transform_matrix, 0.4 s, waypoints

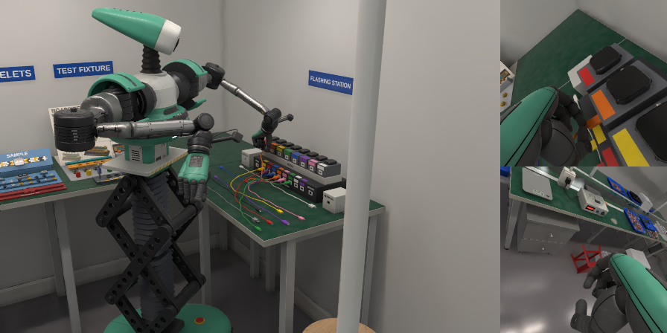R 375 -360 251, 0 0 -100, 26 -97 0, 8, tips 18 30 107, 18 64 108, 6 44 74, -10 40 66, -21 39 60. L 216 576 110, 5 4 -100, 77 -63 1, 0, tips 17 -40 106, 19 -54 109, 6 -45 63, -10 -43 56, -22 -42 51. Base. Camera 935 -1410 763, -35 88 -32, 93 37 0
right matrix: 0.965 0.262 0.001 0.375 0.262 -0.965 -0.001 -0.360 0.001 0.001 -1.000 0.251; gripper: 0.008; thumb: 0.018 0.030 0.107; index: 0.018 0.064 0.108; middle: 0.006 0.044 0.074; ring: -0.010 0.040 0.066; little: -0.021 0.039 0.060
left matrix: 0.632 0.773 0.046 0.216 0.772 -0.634 0.038 0.576 0.059 0.011 -0.998 0.110; gripper: 0.000; thumb: 0.017 -0.040 0.106; index: 0.019 -0.054 0.109; middle: 0.006 -0.045 0.063; ring: -0.010 -0.043 0.056; little: -0.022 -0.042 0.051
base: 0.000 0.000 0.000

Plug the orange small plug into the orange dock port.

right matrix: 0.965 0.262 -0.001 0.377 0.262 -0.965 -0.003 -0.359 -0.001 0.002 -1.000 0.251; index: 0.017 0.063 0.108
left matrix: 0.634 0.772 0.050 0.225 0.771 -0.636 0.038 0.584 0.061 0.014 -0.998 0.109; thumb: 0.022 -0.063 0.089; index: 0.024 -0.032 0.091; middle: 0.006 -0.044 0.063; ring: -0.011 -0.043 0.056; little: -0.021 -0.042 0.051
